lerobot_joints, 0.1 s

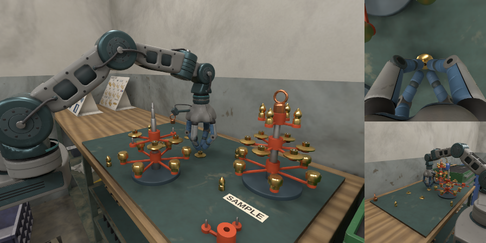R joints 81 -73 47 62 -1 70 -28, 578 -239 57, 0 0 -100, 94 33 0, 15, tips 0 -17 157, 17 0 157, 0 17 157, -17 0 157. Torso joints 579. Base. Camera 87 -739 339, 61 75 -26, 78 -63 -1
{"j1.pos": 81.4, "j2.pos": -72.5, "j3.pos": 47.4, "j4.pos": 62.5, "j5.pos": -0.6, "j6.pos": 70.1, "j7.pos": -27.7, "grip.pos": 10, "thumb_x.pos": 0.0, "thumb_y.pos": -17.4, "thumb_z.pos": 157.3, "index_x.pos": 17.3, "index_y.pos": 0.0, "index_z.pos": 157.1, "middle_x.pos": 0.0, "middle_y.pos": 17.1, "middle_z.pos": 157.5, "ring_x.pos": -17.2, "ring_y.pos": 0.0, "ring_z.pos": 157.0, "t1.pos": 579.5, "forward.pos": 0.0, "left.pos": 0.0, "turn_left.pos": 0.0}

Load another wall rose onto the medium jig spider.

{"j1.pos": 81.3, "j2.pos": -72.5, "j3.pos": 47.4, "j4.pos": 62.5, "j5.pos": -0.6, "j6.pos": 70.2, "j7.pos": -28.2, "grip.pos": 10, "thumb_x.pos": 0.0, "thumb_y.pos": -17.5, "thumb_z.pos": 157.1, "index_x.pos": 17.7, "index_y.pos": 0.0, "index_z.pos": 157.3, "middle_x.pos": 0.0, "middle_y.pos": 17.1, "middle_z.pos": 157.4, "ring_x.pos": -17.6, "ring_y.pos": 0.0, "ring_z.pos": 157.2, "t1.pos": 579.4, "forward.pos": 0.0, "left.pos": 0.0, "turn_left.pos": 0.0}
